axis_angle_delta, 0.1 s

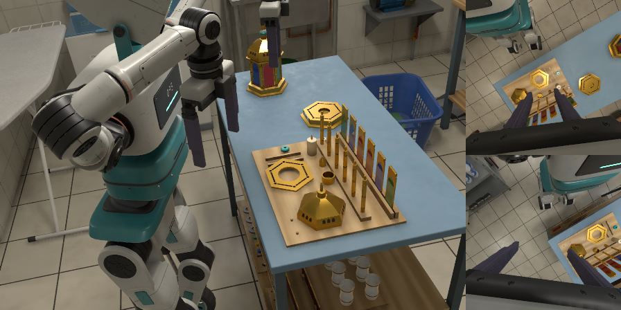R 321 -219 402, 0 0 -100, 32 95 0, 128. L 395 198 402, 0 0 -100, 0 100 0, 56. Base. Camera 578 -1049 982, -21 79 -58, 98 19 -10

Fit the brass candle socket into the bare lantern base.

right position: -0.1 0.0 0.0; rotation: -0.12 -0.98 0.15 0.1
left position: -0.1 0.0 0.1; rotation: 0.67 -0.71 -0.23 0.2
base: 3.5 0.0 0.0
